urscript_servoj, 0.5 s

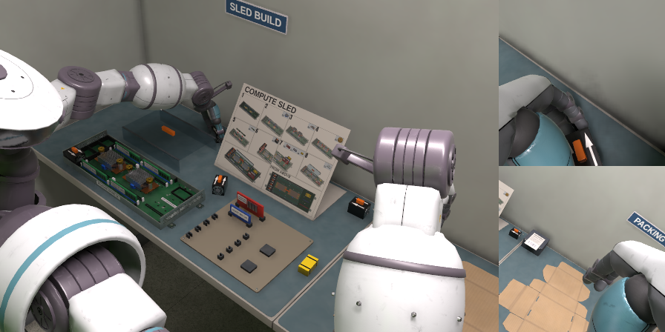R joints 4 81 61 119 90 -103 21, 429 -545 531, 0 0 -100, 100 0 0, 119, tips 21 -14 152, 30 130 154, 6 130 155. L joints 96 32 -105 42 77 -52 90, 977 421 28, 15 -34 -93, -46 -86 24, 66, tips 21 -15 153, 34 -101 155, 9 -102 155. Torso joints 528. Base. Camera -206 -756 1133, 60 52 -60, 67 -75 2
servoj([0.0739, 1.4075, 1.0573, 2.0766, 1.5729, -1.8038, 0.3704]) # right
rq_move(0) # right
set_thumb([0.021, -0.014, 0.152]) # right
set_index([0.030, 0.130, 0.154]) # right
set_middle([0.006, 0.130, 0.155]) # right
servoj([1.6793, 0.5588, -1.8241, 0.7259, 1.3402, -0.9034, 1.5628]) # left
rq_move(114) # left
set_thumb([0.021, -0.015, 0.153]) # left
set_index([0.034, -0.101, 0.155]) # left
set_middle([0.009, -0.102, 0.155]) # left
set_torso([0.528])
set_base([0.000, 0.000, 0.0000])

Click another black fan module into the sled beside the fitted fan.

rq_move(135) # left
set_thumb([0.021, -0.017, 0.153]) # left
set_index([0.034, -0.092, 0.155]) # left
set_middle([0.009, -0.096, 0.155]) # left
set_base([0.000, 0.000, -0.0002])
